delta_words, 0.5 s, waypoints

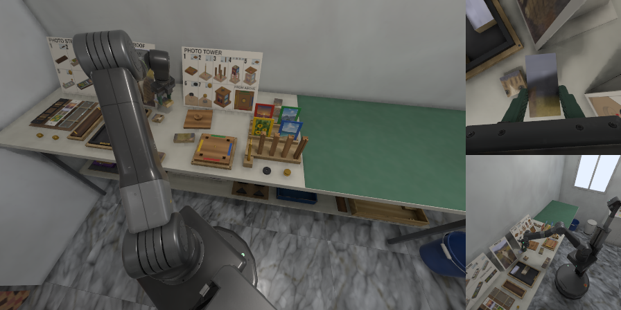R -358 551 768, -27 95 17, 55 1 84, 48. Camera 646, 0 81 59, 100 0 0

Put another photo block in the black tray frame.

R left 90 up 11 near 32 cw 35 tipright 2 close 8
